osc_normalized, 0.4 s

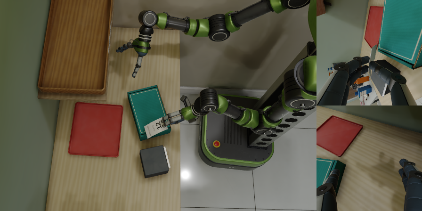R 747 -8 985, 53 36 -77, 57 -82 0, 126, tips 0 -75 146, 12 74 147, -12 74 147. L 538 288 1017, 84 34 -42, -40 -15 -91, 0, tips 0 7 145, 12 -7 147, -12 -6 147. Base. Camera 606 783 2468, -2 -37 -93, -99 -10 6

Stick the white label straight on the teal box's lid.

[-0.074, 0.437, 0.002, -0.194, -0.035, 0.230, -1.00, 0.000, 0.000, 0.000, 0.000, 0.000, 0.000, 0.000, 0.000, 0.000, 0.285, -0.412, -0.060, -0.004, -0.009, 0.027, 0.99, 0.000, 0.000, 0.000, 0.000, 0.000, 0.000, 0.000, 0.000, 0.000, 0.000, 0.000, 0.000]
